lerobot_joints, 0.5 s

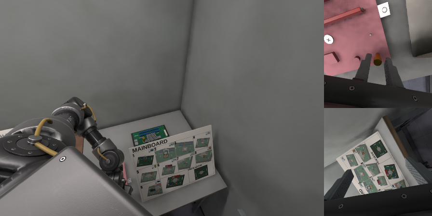R joints -23 34 -34 132 0 -34 -65, 327 -128 980, 67 53 -51, -51 -16 -84, 110. L joints 48 53 -121 126 -38 -55 -14, 175 314 850, 0 0 -100, 40 -92 0, 28. Torso joints 924. Base. Head 34 43. Camera 118 47 1624, 60 41 -69, 57 -82 0
{"right_j1.pos": -23.2, "right_j2.pos": 34.1, "right_j3.pos": -33.9, "right_j4.pos": 131.7, "right_j5.pos": -0.3, "right_j6.pos": -34.2, "right_j7.pos": -64.9, "right_grip.pos": 100, "left_j1.pos": 47.8, "left_j2.pos": 53.3, "left_j3.pos": -121.2, "left_j4.pos": 126.2, "left_j5.pos": -38.5, "left_j6.pos": -55.4, "left_j7.pos": -14.2, "left_grip.pos": 26, "t1.pos": 923.6, "forward.pos": 0.0, "left.pos": 0.0, "turn_left.pos": 0.0, "pan.pos": 34.5, "tilt.pos": 43.5}

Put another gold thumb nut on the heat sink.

{"right_j1.pos": -23.2, "right_j2.pos": 34.1, "right_j3.pos": -33.9, "right_j4.pos": 131.7, "right_j5.pos": -0.3, "right_j6.pos": -34.2, "right_j7.pos": -65.0, "right_grip.pos": 100, "left_j1.pos": 47.9, "left_j2.pos": 53.3, "left_j3.pos": -121.2, "left_j4.pos": 126.4, "left_j5.pos": -38.7, "left_j6.pos": -55.5, "left_j7.pos": -13.9, "left_grip.pos": 0, "t1.pos": 923.5, "forward.pos": 0.1, "left.pos": 0.0, "turn_left.pos": 0.0, "pan.pos": 34.5, "tilt.pos": 43.5}
